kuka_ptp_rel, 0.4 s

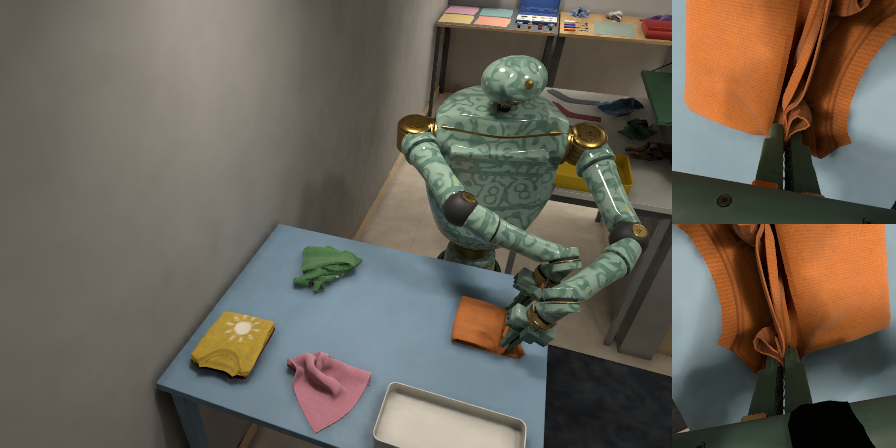R joints 87 -20 -109 61 125 -117 134, 407 75 38, -2 -40 -92, -20 -90 40, 4. L joints 73 20 -79 70 112 -83 -123, 537 39 35, -9 -41 -91, 18 89 -42, 4. Torso joints 309. Base. Camera 1443 -262 1072, -79 -13 -60, -15 99 -2

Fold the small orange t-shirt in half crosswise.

R: PTP_REL {A1 0.29, A2 1.11, A3 0.32, A4 1.81, A5 -0.58, A6 0.91, A7 0.18}
R: GRIP(16.4)
L: PTP_REL {A1 0.51, A2 -0.61, A3 -0.53, A4 0.26, A5 -0.69, A6 -0.28, A7 1.32}
L: GRIP(15.8)
